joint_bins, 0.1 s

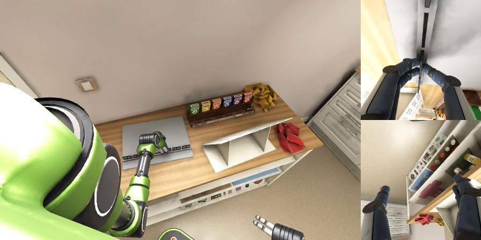R joints -3 -26 118 -32 -80 -77, 368 -240 122, 32 17 -93, -1 98 18, 126, tips 0 -75 146, 12 74 147, -12 74 147. L joints 30 -4 86 11 -42 -165, 481 377 47, 21 -29 -93, 73 68 -5, 0, tips 0 9 145, 12 -8 146, -12 -7 147. Torso joints 837. Base. Head 32 52. Camera 95 40 975, 52 33 -79, 53 -85 0

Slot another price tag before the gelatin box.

128 128 128 128 128 128 255 128 128 128 128 128 128 128 128 128 128 127 131 127 126 129 0 128 128 128 128 128 128 128 128 128 128 128 128 128 128 128
